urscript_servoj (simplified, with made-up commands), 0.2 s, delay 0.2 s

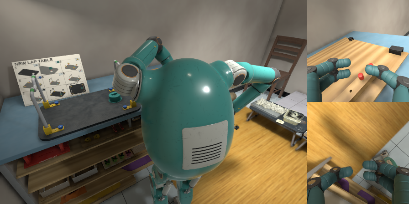R joints 23 83 -83 115 -151 37 104, 138 -413 603, -1 -1 -100, -84 54 1, 18, tips 0 -18 130, 12 17 131, -12 17 131. L joints 127 -4 -119 102 -147 86 35, 455 -166 942, 93 -22 -30, -32 -88 -36, 26, tips 0 22 129, 12 -21 130, -12 -21 131. Torso joints 467. Base. Camera -564 287 1466, 81 -22 -54, -26 -96 -1
right: servoj([0.4031, 1.4401, -1.4561, 2.0041, -2.6290, 0.6402, 1.8166])
right: rq_move(219)
right: set_thumb([0.000, -0.018, 0.130])
right: set_index([0.012, 0.017, 0.131])
right: set_middle([-0.012, 0.017, 0.131])
left: servoj([2.2144, -0.0638, -2.0720, 1.7796, -2.5591, 1.4933, 0.6028])
left: rq_move(203)
left: set_thumb([0.000, 0.022, 0.129])
left: set_index([0.012, -0.021, 0.130])
left: set_middle([-0.012, -0.021, 0.131])
set_torso([0.467])
set_base([0.000, 0.000, 0.0000])

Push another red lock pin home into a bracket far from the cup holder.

right: set_thumb([0.000, -0.018, 0.129])
right: set_index([0.012, 0.017, 0.130])
left: servoj([2.1597, -0.0896, -2.1178, 1.7216, -2.5965, 1.4700, 0.6143])
left: set_thumb([0.000, 0.023, 0.129])
left: set_index([0.012, -0.020, 0.131])
set_base([0.000, 0.000, -0.0002])
